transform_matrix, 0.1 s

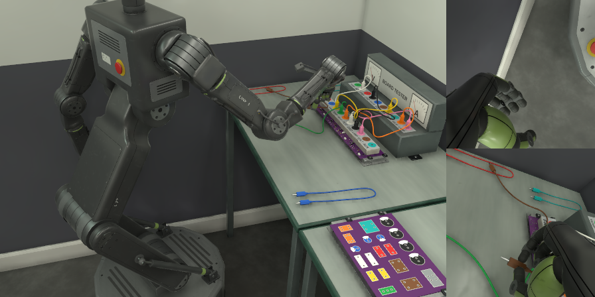R 555 -231 876, -15 7 -99, 75 65 -7, 2, tips 17 34 107, 18 56 108, 7 46 62, -11 43 56, -22 42 51. L -161 304 439, -69 -32 -65, -40 -58 71, 36, tips 15 -21 124, 21 -72 126, 4 -73 125, -12 -73 122, -27 -75 109. Base. Camera -603 -1142 1668, 53 64 -55, 77 -64 -1
right matrix: -0.638 0.755 -0.151 0.555 0.755 0.652 0.072 -0.231 0.153 -0.068 -0.986 0.876; gripper: 0.002; thumb: 0.017 0.034 0.107; index: 0.018 0.056 0.108; middle: 0.007 0.046 0.062; ring: -0.011 0.043 0.056; little: -0.022 0.042 0.051
left matrix: 0.607 -0.399 -0.688 -0.161 -0.746 -0.584 -0.320 0.304 -0.274 0.707 -0.652 0.439; gripper: 0.036; thumb: 0.015 -0.021 0.124; index: 0.021 -0.072 0.126; middle: 0.004 -0.073 0.125; ring: -0.012 -0.073 0.122; little: -0.027 -0.075 0.109
base: 0.000 0.000 0.000

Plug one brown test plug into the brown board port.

right matrix: -0.636 0.758 -0.144 0.554 0.759 0.648 0.060 -0.234 0.138 -0.071 -0.988 0.878; gripper: 0.000; thumb: 0.018 0.039 0.104; index: 0.020 0.051 0.105; middle: 0.007 0.045 0.062; ring: -0.010 0.043 0.056; little: -0.021 0.041 0.051
left matrix: 0.607 -0.399 -0.687 -0.161 -0.746 -0.584 -0.320 0.304 -0.274 0.706 -0.653 0.439; gripper: 0.037; thumb: 0.015 -0.021 0.125; little: -0.027 -0.076 0.110
